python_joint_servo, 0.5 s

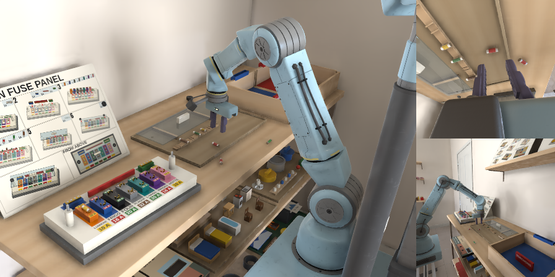R joints -7 26 -30 103 -2 64 51, 522 -132 81, 0 0 -100, -99 15 0, 33. Torso joints 424. Base. Camera -158 892 677, 50 -73 -47, -81 -59 5
arm.servo_j([-0.118, 0.450, -0.532, 1.799, -0.036, 1.125, 0.886])
arm.gripper.move(0.033)
torso.move(0.424)
base.move(0.000, 0.000, 0.000)

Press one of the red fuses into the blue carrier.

arm.servo_j([-0.124, 0.494, -0.539, 1.844, 0.040, 1.032, 0.877])
